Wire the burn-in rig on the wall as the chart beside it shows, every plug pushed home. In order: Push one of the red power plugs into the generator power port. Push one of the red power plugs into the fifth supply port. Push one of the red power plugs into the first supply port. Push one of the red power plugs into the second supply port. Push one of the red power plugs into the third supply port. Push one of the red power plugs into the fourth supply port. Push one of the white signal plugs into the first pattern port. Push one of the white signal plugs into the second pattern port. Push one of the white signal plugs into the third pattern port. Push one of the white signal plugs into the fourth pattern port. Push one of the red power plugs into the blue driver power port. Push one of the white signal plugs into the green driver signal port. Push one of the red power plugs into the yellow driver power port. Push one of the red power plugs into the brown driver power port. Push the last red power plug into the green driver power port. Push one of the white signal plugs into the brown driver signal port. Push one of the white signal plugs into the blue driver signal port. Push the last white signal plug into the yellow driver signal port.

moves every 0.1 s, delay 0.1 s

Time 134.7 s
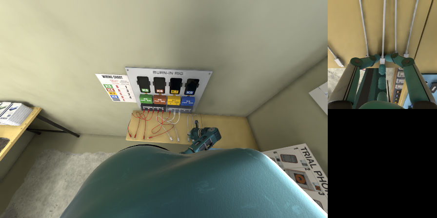C557 R558709317500600501582501443018t500485653i514508653m482511653e521640267 E470557

Rt500503497
Rt500502499i498499499m503498499
Rt500500501i501501501m499501501
R500499500t500499501i502501501m498501501
Rt500498501i502501501m497502501
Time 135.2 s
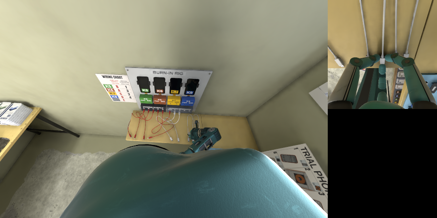C557 R558709317500600501582501443018t500484653i514508653m483510653e521640267 E470557

Rt500498500i502501500m496502500
Rt500497500i503502500m496502500
hold
Rt500497500m499500500
Rt500498499i500500499m502499499
R500496500t500499499m504498499
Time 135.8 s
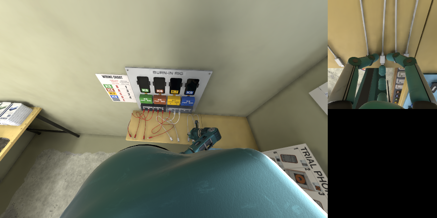C557 R558709317500600501582501443027t500481654i518510653m478513653e521640267 E470557

R500491499m504497499
R500484499t500501500m503498500
R500478500
R499482500
R499492500
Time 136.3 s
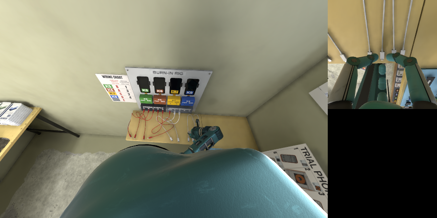C557 R559702317500600501582501443023t500480653i517510652m482510652e520641266 E470557

R500499500
hold
hold
R500498501498500500500
R500495503494500500500
